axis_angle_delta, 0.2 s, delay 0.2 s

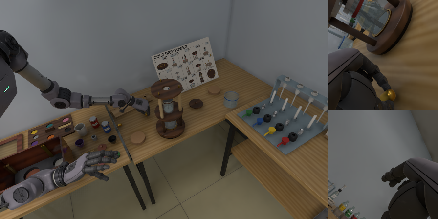R 399 -185 339, 87 -8 -49, 50 20 84, 96, tips 15 -12 123, 26 105 124, 5 106 125, -16 106 122, -40 102 103. L 519 380 22, 21 27 -94, -91 41 -8, 4, tips 15 -32 124, 22 -59 125, 5 -43 65, -12 -41 57, -27 -38 53. Base. Camera 593 -565 925, 4 73 -69, 99 -14 -10

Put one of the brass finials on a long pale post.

right position: 0.0 0.0 0.0; rotation: 0.85 0.34 -0.39 0.1
left position: 1.1 -0.4 6.4; rotation: -0.90 0.32 0.29 11.5; gripper: 0.0; thumb: 0.3 -2.0 -0.6; index: -0.2 1.8 -0.7; middle: 0.0 -0.1 -0.2; ring: 0.0 -0.2 -0.1; little: 0.0 -0.2 -0.2
base: 0.0 0.0 0.0
